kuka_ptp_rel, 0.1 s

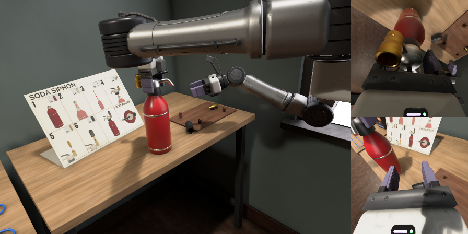R joints 14 9 -17 105 44 -45 -29, 576 -69 198, 72 65 -24, 67 -74 1, 54. L joints 87 25 -91 79 88 -87 -107, 606 118 262, 0 0 -100, 32 -95 0, 70. Torso joints 380. Base. Camera -56 693 518, 64 -65 -40, -73 -67 -8

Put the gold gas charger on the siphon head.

R: PTP_REL {A1 0.04, A2 -0.03, A3 -0.02, A4 -0.06, A5 -0.01, A6 0.03, A7 -0.01}
L: PTP_REL {A1 0.17, A2 0.02, A3 0.09, A4 -0.01, A5 0.10, A6 -0.19, A7 -0.04}
